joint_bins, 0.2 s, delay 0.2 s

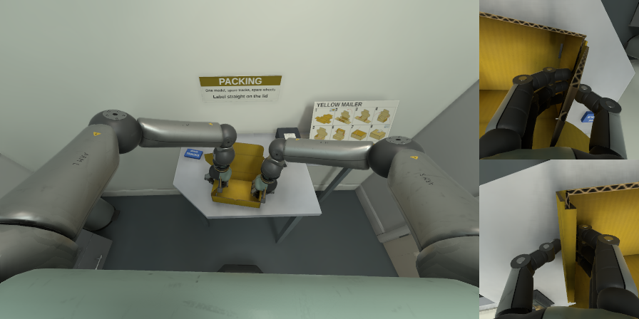R joints 71 25 -104 88 -63 -18 69, 495 -96 825, 6 5 -100, 14 99 6, 3, tips 0 -3 141, 23 17 145, 0 18 145, -23 18 146. L joints 80 14 -110 82 -76 -14 69, 520 109 866, 6 19 -98, 1 98 19, 0, tips 0 23 142, 23 7 135, 0 7 141, -23 2 136. Torso joints 845. Base. Head 1 53. Camera 126 1 1564, 60 1 -80, 2 -100 0

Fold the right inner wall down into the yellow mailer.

130 129 129 131 126 128 130 12 128 127 128 128 129 128 128 129 128 128 129 128 128 128 128 129 128 128 129 0 128 128 128 128 128 128 128 128 128 128 128 128 128 128 128 128 128 128
